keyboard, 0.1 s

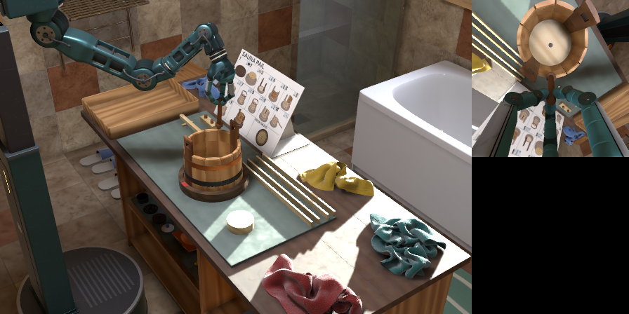R -65 1038 1867, -6 100 6, -76 -8 65, 9, tips 0 -12 152, 12 7 151, -11 6 151. Base. Camera 2184, -1 56 83, 100 1 0

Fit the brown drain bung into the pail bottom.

> a5 f17 s14 k1 e3 l1 z17
